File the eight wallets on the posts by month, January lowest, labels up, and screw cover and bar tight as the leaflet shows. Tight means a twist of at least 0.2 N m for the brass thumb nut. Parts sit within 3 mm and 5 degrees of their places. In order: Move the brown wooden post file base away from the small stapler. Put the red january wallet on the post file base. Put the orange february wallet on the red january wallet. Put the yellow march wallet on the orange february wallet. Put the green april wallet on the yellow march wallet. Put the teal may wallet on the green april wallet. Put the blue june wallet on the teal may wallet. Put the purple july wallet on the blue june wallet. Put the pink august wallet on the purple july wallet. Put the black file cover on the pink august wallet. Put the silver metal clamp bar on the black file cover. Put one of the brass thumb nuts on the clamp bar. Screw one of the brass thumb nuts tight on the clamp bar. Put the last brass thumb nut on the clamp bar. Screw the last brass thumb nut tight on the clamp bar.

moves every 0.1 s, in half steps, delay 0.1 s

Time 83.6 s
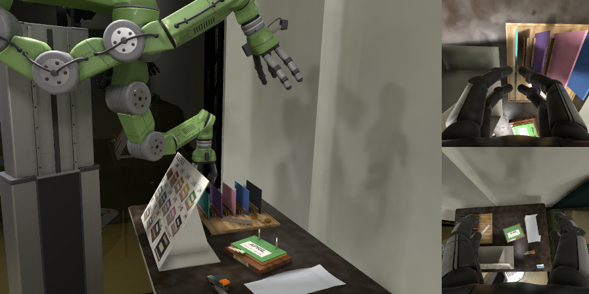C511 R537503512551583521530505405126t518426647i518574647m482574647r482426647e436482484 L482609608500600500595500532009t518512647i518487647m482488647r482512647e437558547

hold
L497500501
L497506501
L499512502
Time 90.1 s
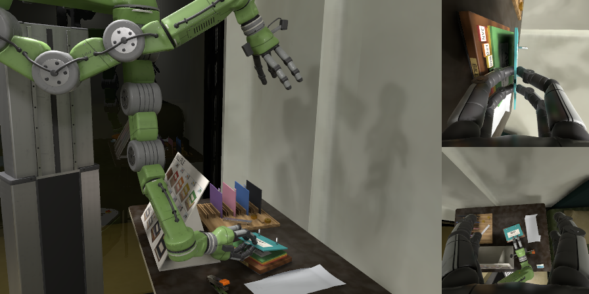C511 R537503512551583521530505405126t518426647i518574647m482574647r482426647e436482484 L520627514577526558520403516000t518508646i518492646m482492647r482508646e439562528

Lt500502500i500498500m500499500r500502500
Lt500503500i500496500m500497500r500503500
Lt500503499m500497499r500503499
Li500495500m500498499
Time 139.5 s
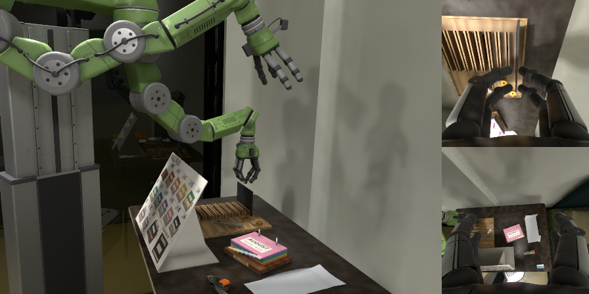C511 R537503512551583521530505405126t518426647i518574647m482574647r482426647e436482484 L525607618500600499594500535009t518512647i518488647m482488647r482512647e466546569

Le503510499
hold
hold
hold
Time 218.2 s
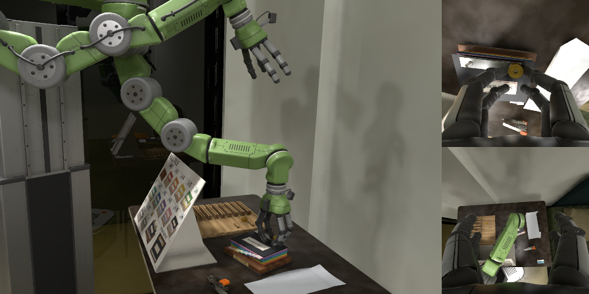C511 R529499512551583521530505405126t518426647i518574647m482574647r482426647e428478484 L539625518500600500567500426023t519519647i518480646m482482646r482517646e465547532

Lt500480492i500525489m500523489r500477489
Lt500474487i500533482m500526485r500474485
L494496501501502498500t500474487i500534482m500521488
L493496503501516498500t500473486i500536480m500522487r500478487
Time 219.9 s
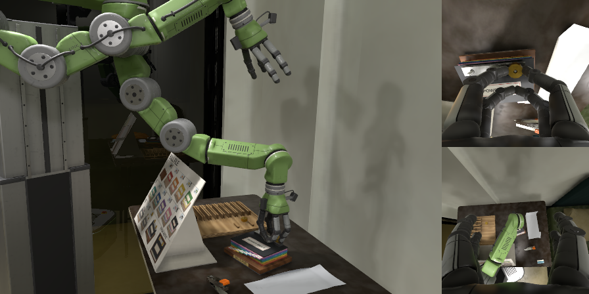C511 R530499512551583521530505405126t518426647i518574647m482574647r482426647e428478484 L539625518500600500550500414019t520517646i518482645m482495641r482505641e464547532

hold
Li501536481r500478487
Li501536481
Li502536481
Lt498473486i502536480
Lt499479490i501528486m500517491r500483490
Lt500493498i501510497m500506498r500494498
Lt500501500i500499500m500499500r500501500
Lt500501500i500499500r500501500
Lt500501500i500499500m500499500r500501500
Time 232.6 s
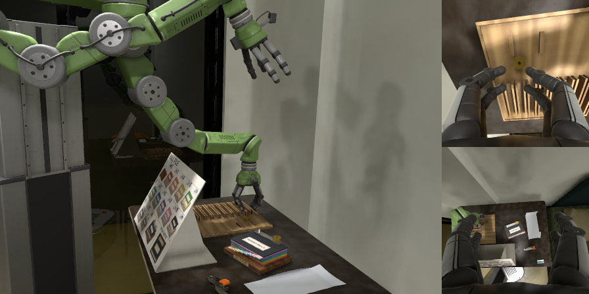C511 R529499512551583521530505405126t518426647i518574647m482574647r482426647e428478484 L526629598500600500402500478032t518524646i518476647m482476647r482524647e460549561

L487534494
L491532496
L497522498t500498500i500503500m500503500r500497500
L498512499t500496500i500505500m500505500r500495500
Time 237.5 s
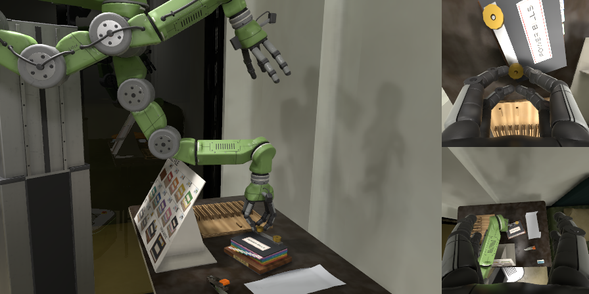C511 R529499512551583521530505405126t518426647i518574647m482574647r482426647e428478484 L530624541500600500401500483021t518519646i518482647m482492644r482508643e453554540

L515498496500618500500t500494498m500499500r500501501
L513498492501620498500i500508497
L511500488501620498500
L509500487500618500500
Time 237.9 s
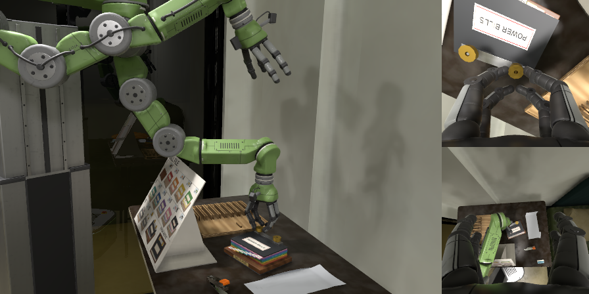C511 R529499512551583521530505405126t518426647i518574647m482574647r482426647e428478484 L534624540501600500424500564021t518519646i518482646m482491644r482509644e456552540

L506498485500620500500
L502498482500620500500t500493498i500509498m500501500
L498500482501620498500i500510497r500499499
L494498484501620498500
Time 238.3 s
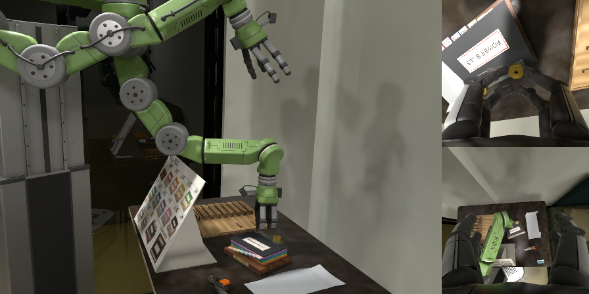C511 R529499512551583521530505405126t518426647i518574647m482574647r482426647e428478484 L535624536500600500502500600021t519519646i518482646m482491644r482509644e459551539

L490498486500620500500
L487500487500620500500
L484500489500620500500t500494498i500509497m500499500r500501501
L481498492500620500500
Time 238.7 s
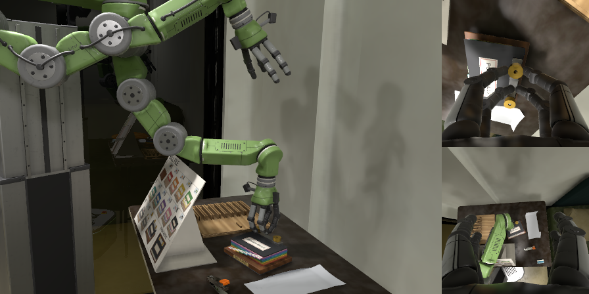C511 R529499512551583521530505405126t518426647i518574647m482574647r482426647e428478484 L534624533500600500579500561021t519518646i518482647m482492644r482508643e457551538

L481500496500620500500t500495498r500502501
L481500499498620499500i500508497m500499500
L481498504498620499500
L483500508500620500500t500494498i500511497m500501500r500499499e486506503
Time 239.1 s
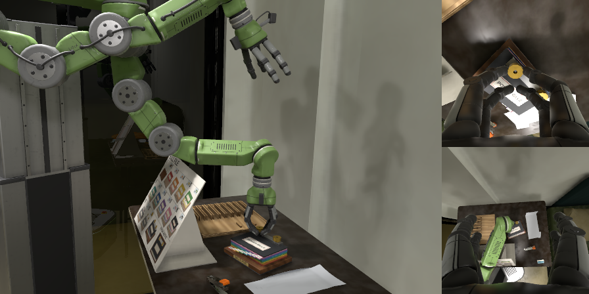C511 R529499512551583521530505405126t518426647i518574647m482574647r482426647e428478484 L530624532500600500597500477021t519518646i518481647m482491644r482510644e454551538

L485500511500620500500t500493497i500512496m500503499r500497498e491506503
L488498514500620500500t500492497i500513496m500504499r500496498e492502504
L491498516500620500500i500514496
L493500517500620500500i500514495r500497499
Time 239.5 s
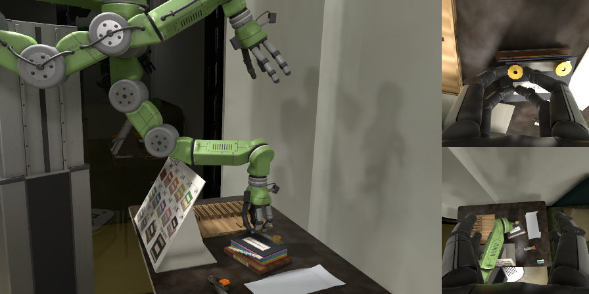C511 R529499512551583521530505405126t518426647i518574647m482574647r482426647e428478484 L527624535499600500544500410020t519518646i518481646m482493643r482507643e451552538

L498498518500620500500m500502499
L502498518500616500500t500494498i500510497m500501499r500499500
L503500514500598500500t500498499i500503499m500501500
L503498509500574500500t500500499i500499500m500499500r500501500
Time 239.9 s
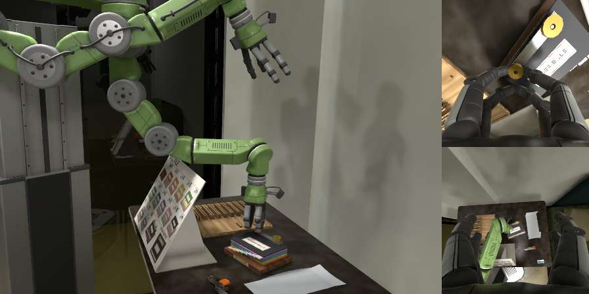C511 R529499512551583521530505405126t518426647i518574647m482574647r482426647e428478484 L527624539499600500460500408021t519519646i518482646m482493643r482507643e450552539

L502498504500540500500t500501500i500498500m500499500r500502500
Lt500502500i500498500m500498500r500503500
L497498501t500502500i500498500m500497500r500503500
Lt500504500i500496500m500496500r500504500
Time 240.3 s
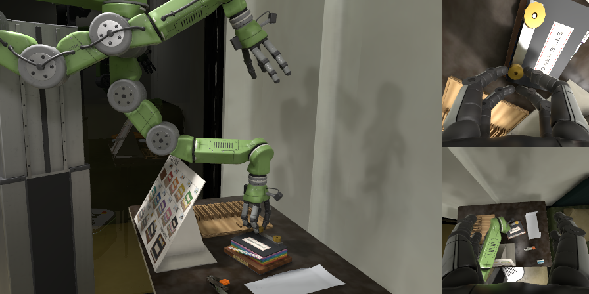C511 R530499512551583521530505405126t518426647i518574647m482574647r482426647e428478484 L528624539499600500438500421025t519521646i518479647m482491643r482509643e451551540

L497498501t500503500i500497500m500491501r500508501
Lt500501501m500489503r500510503
L497488498498488499500m500490503r500509503
L493472495500464500500r500507502
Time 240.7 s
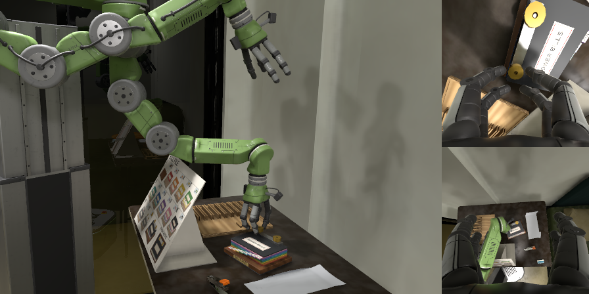C511 R529499512551583521530505405126t518426647i518574647m482574647r482426647e428478484 L528624539500600500439500420031t519523646i518476647m482482645r482518645e451551540

L493470493500434500500t500496500i500505500m500502501r500498501
L493482485500404500500t500495500r500497501
L495494482500386500500t500495500i500505500
L498498482500382500500t500495500i500505500m500504500r500496500
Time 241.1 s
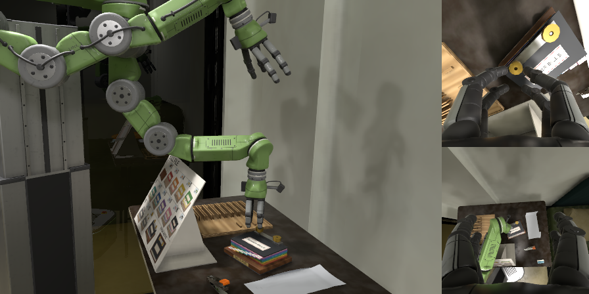C511 R529499512551583521530505405126t518426647i518574647m482574647r482426647e428478484 L527619537500600500491500400023t519519647i518480647m482481646r482519647e450551539

L502498482500380500500t500497499i500505499m500504499r500496499
L507498483500380500500t500491496i500513495m500513495r500487495
L509498487500380500500t500498499i500502499m500502499r500498499
L511498491500380500500t500495499i500507498m500506498r500493498
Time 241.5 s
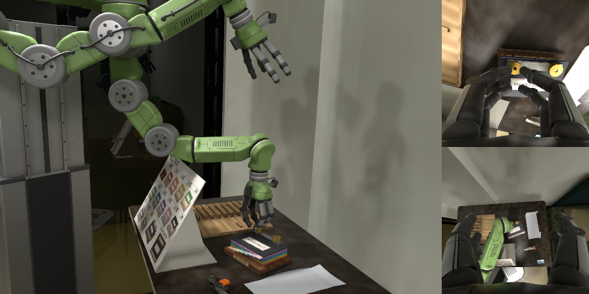C511 R529499512551583521530505405126t518426647i518574647m482574647r482426647e428478484 L528620533499600500572500430007t519512644i518489644m482490644r482511644e451552538

L515498493500380500500t500504503i500495503m500495503r500505503
L515498496500380500500t500500501i500501500m500501500r500499500
L514498500500380500500t500504501i500495502m500495502r500505502
L514498505501382498500
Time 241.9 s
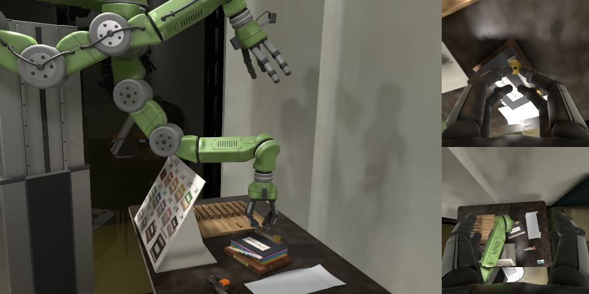C511 R529499512551583521530505405126t518426647i518574647m482574647r482426647e428478484 L532620532499600500599501512009t519513646i518488645m482489645r482511645e454552538

L513496509501382498500
L511498512500380500500
L507498515500380500500
L504498515500382500500
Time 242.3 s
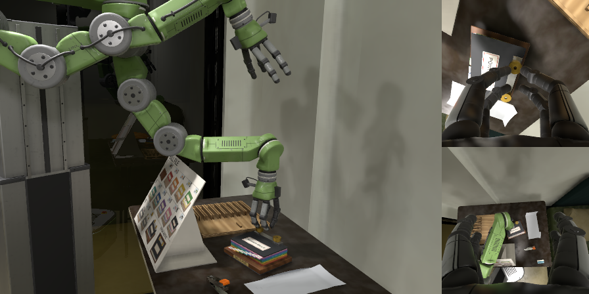C511 R529499512551583521530505405126t518426647i518574647m482574647r482426647e428478484 L535620534500600500553500585014t519515646i518485646m482485646r482514646e457551538

L500498517500382500500
L498496518500380500500
L493496517501380498500
L489498516501380498500
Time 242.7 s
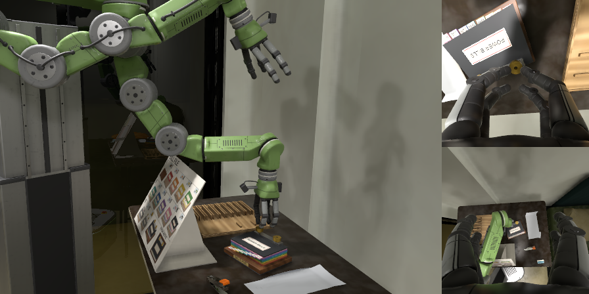C511 R529499512551583521530505405126t518426647i518574647m482574647r482426647e428478484 L535620538500600500468500595014t519515646i518485646m482485646r482515646e458551539

L485498514500380500500
L483498510500380500500
L480498508500380500500
L478498504500380500500
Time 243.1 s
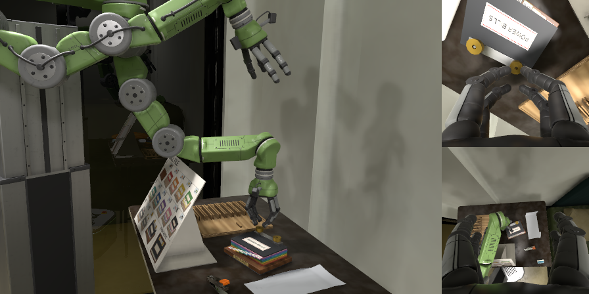C511 R529499512551583521530505405126t518426647i518574647m482574647r482426647e428478484 L533620541500600500406500535014t519515646i518485646m482485646r482515646e456553540

L481500499500394500500
L485504497500414500500
L491508499
L499512502500512500500
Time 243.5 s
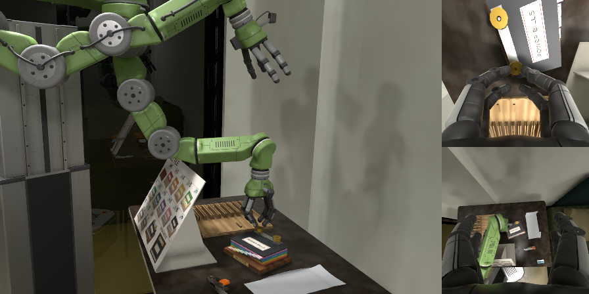C511 R529499512551583521530505405126t518426647i518574647m482574647r482426647e428478484 L529620541500600500406500466014t519515646i518485646m482485646r482515646e452554540

L508508503501560498500
L512506501500596500500
L514506497500616500500i500499501m500501500r500499500
L515506493500622500500t500496499i500504499m500506498r500494498
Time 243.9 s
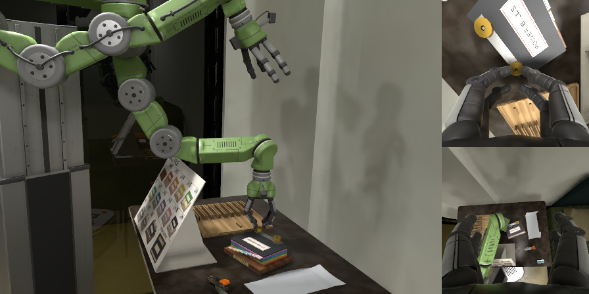C511 R529499512551583521530505405126t518426647i518574647m482574647r482426647e428478484 L532621541500600500401500515013t519516646i518486646m482485646r482515646e454554540

L511506491502622501500t500494498i500507498m500509497r500491497
L509506487502622501500
L506506485501622498500m500504499r500496499
L501506484501622498500t499497499i500505499m500499500r500501500
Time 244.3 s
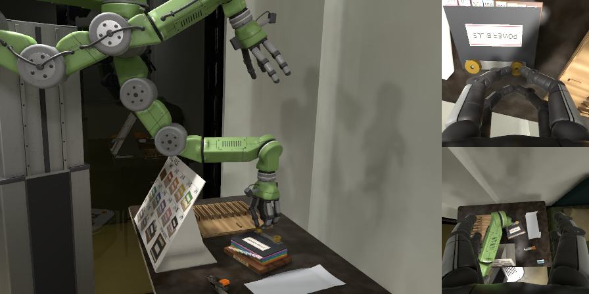C511 R529499512551583521530505405126t518426647i518574647m482574647r482426647e428478484 L535621539500600500449500586011t519514645i518487645m482493644r482507644e458552540

L499506484501622498500t499499500i500503499m500497501r500502501
L494506484500622500500i500502500m500497501r500503501
L491506484500622500500t500500501i500501500m500497501r500503501
L490506486500622500500m500497501r500503501
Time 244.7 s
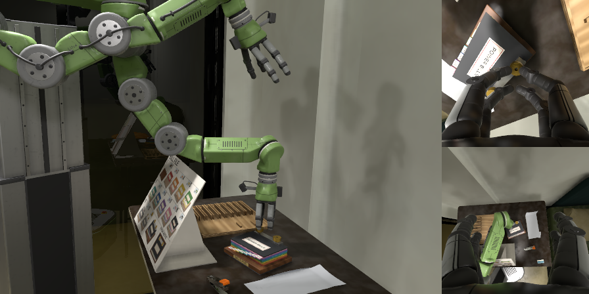C511 R529499512551583521530505405126t518426647i518574647m482574647r482426647e428478484 L535621535500600499535501594011t519513645i518486645m482490645r482509645e459551539

L486506488501622498500t500501501
L482506490499624497500i500501500m500498501r500502501
L480506494498624499500t499503501
L480506498500622500500
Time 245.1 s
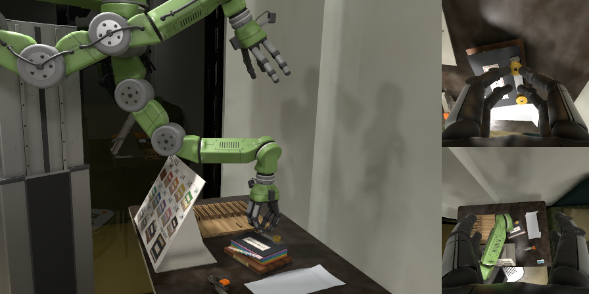C511 R529499512551583521530505405126t518426647i518574647m482574647r482426647e428478484 L532621532500600500595500532011t519512645i518485646m482488646r482512646e456551538

L479506502500622500500i500501501m500499501
L481506506500624500500t500503501m500499500r500501500
L483506510498622499500r500502500
L484506513498622499500r500501500e487506505
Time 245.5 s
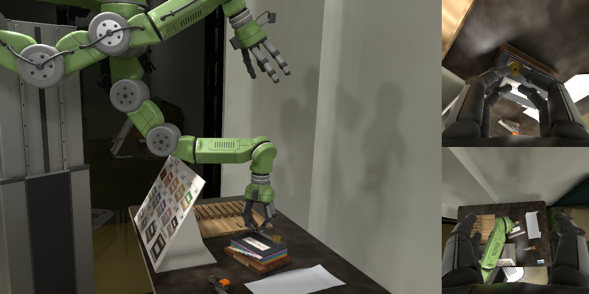C511 R529499512551583521530505405126t518426647i518574647m482574647r482426647e428478484 L529621533500600501584501446011t518512645i518485646m482487646r482512646e453552538

L489506516500622500500t500502501e491506506
L493506517499624502500i500502500e497502505
L498506518499624502500t500500501i500503500m500502500r500498500
L499506519500622500500
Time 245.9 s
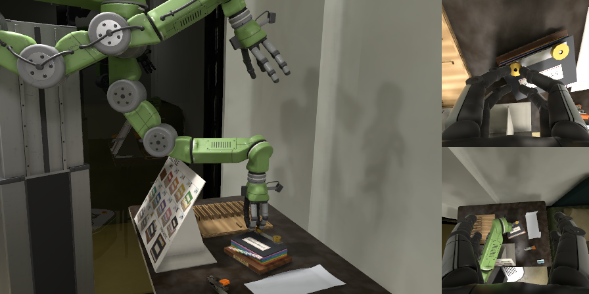C511 R529499512551583521530505405126t518426647i518574647m482574647r482426647e428478484 L527621536500600500511500401012t518513646i518485646m482486646r482513646e450552539

L501506516500610500500i500502500m500501500
L499506512501590503500t500501500m500499500r500501500
L497506508501560503500m500500501r500499500
Lr500500501
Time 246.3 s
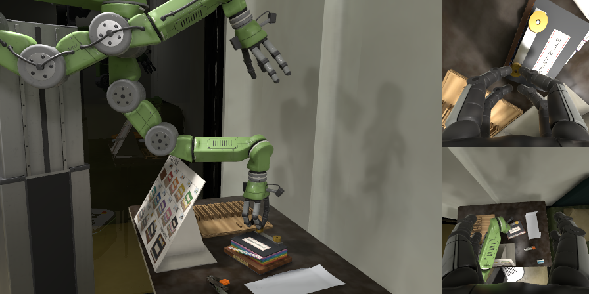C511 R529499512551583521530505405126t518426647i518574647m482574647r482426647e428478484 L528621539500600500443500418010t519513646i518486646m482487646r482512646e451551540

L493506503500508500500i500500501m500499500r500502500
Lt500501501
hold
L494502498501488503500i500499500
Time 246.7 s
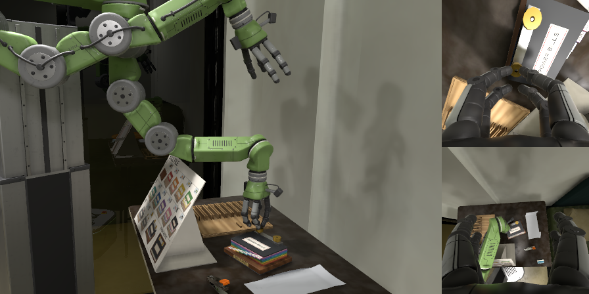C511 R529499512551583521530505405126t518426647i518574647m482574647r482426647e428478484 L528621539501600500437501422010t519513646i518487646m482487646r482513646e450551540

L491492496501464503500
L490488490501432503500i500501500m500501500r500498500
L493490485500402500500i500501500
L495496482500386500500t500501500i500499500m500499500r500501500
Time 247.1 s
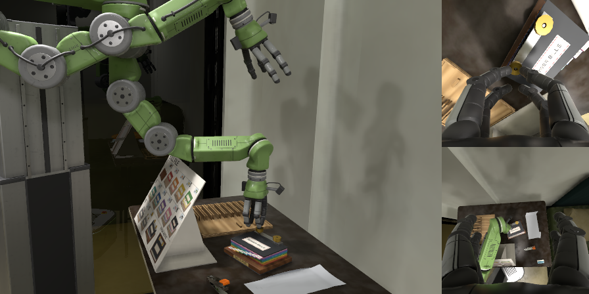C511 R530499512551583521530505405126t518426647i518574647m482574647r482426647e428478484 L527620538500600500469500405011t519514646i518486646m482487646r482513646e450552540

L498498482500380500500
L502498482500380500500t500501500
L506498485500380500500
L509498487500380500500
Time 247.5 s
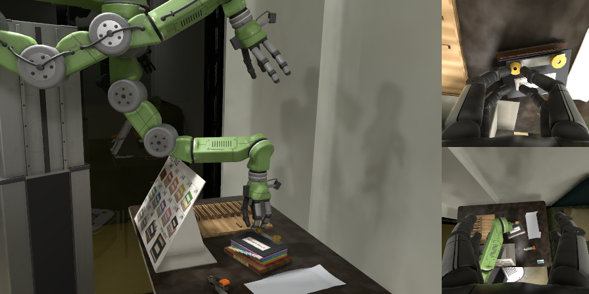C511 R529499512551583521530505405126t518426647i518574647m482574647r482426647e428478484 L527620534500600500554500416014t519515646i518485646m482486646r482514646e450552539

L514498490500380500500
L515498493500380500500
L515496496500380500500
L514496500500380500500
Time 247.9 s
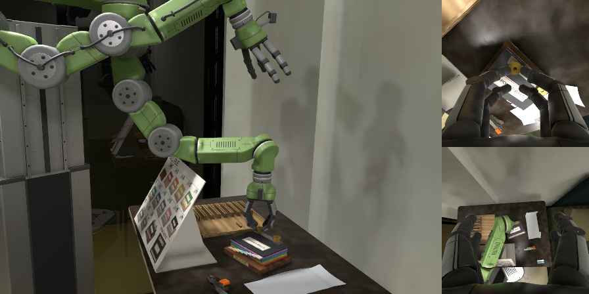C511 R529499512551583521530505405126t518426647i518574647m482574647r482426647e428478484 L531620532499600500599501489014t519515646i518485646m482486646r482515646e453552538

L514498505500378500500
L513500509500378500500
L513498513501380498500
L507498515501380498500
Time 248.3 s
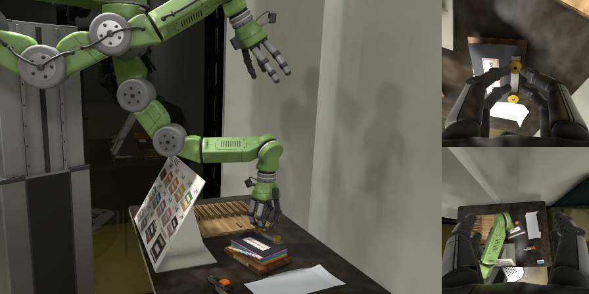C511 R529499512551583521530505405126t518426647i518574647m482574647r482426647e428478484 L534620534500600499571501571014t519515646i518485646m482486646r482515646e457552538

L503496517500380500500
L500498517500380500500
L498498518500380500500
L493498517500380500500
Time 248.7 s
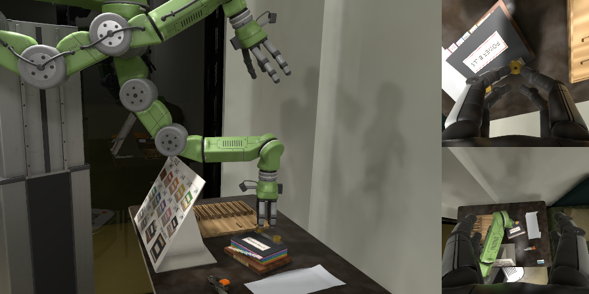C511 R529499512551583521530505405126t518426647i518574647m482574647r482426647e428478484 L536620537500600500489500599014t519515646i518485646m482486646r482515646e458552539

L489496516500378500500
L484498513500378500500
L482498509501380498500
L481498506500380500500
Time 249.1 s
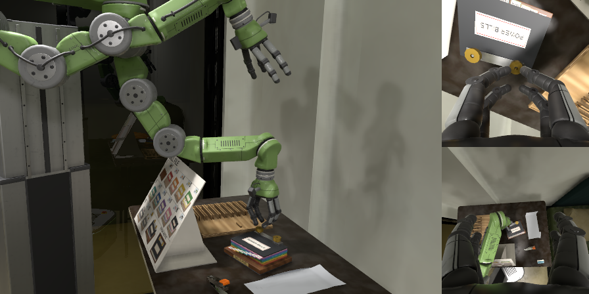C511 R529499512551583521530505405126t518426647i518574647m482574647r482426647e428478484 L533620540500600500415500553014t519515646i518485646m482486646r482515646e456553540

L481498504500380500500
L480500501500392500500
L484506499500414500500
L491508499500456500500
